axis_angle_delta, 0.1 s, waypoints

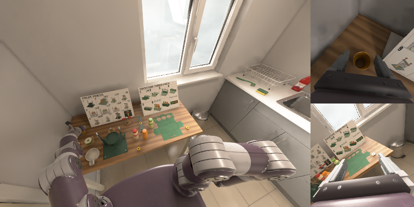R 210 -404 216, 92 -25 -29, -33 -90 -29, 94. L 702 436 62, 68 23 -69, 33 -94 1, 74. Base. Camera 19 -27 872, 67 -24 -71, -34 -94 0

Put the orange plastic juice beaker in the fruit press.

right position: 0.0 0.0 0.0; rotation: 0.00 -0.99 -0.11 0.1
left position: 0.0 -0.1 -0.7; rotation: 0.46 -0.88 -0.11 0.5
base: 0.0 0.0 0.0
